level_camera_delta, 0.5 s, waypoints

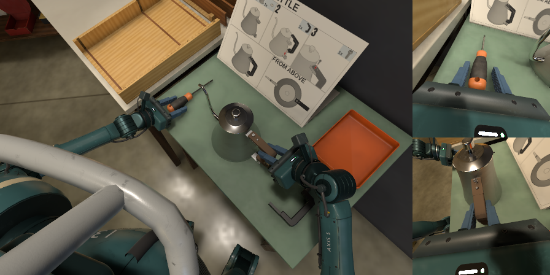R 94 660 238, -52 61 60, 75 0 66, 22. L -182 765 466, 69 42 59, 64 1 -77, 50. Base. Camera 782, -10 91 40, 99 11 0

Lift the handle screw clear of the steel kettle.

R500501500500500500478 L502477499500500500500 B500500500
